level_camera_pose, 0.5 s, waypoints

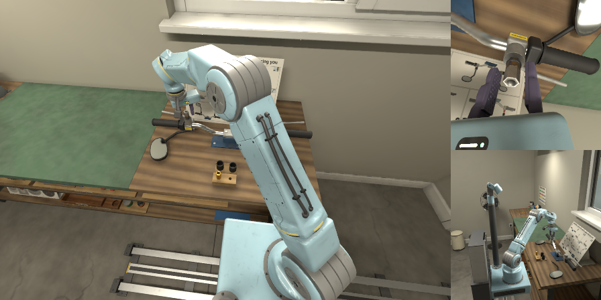R -170 496 527, 1 100 0, -92 1 -38, 35. Base. Camera 647, 0 81 58, 100 0 0
R457624382501600500408501462035 B500500500

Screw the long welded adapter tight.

R461624379500600500494500400035
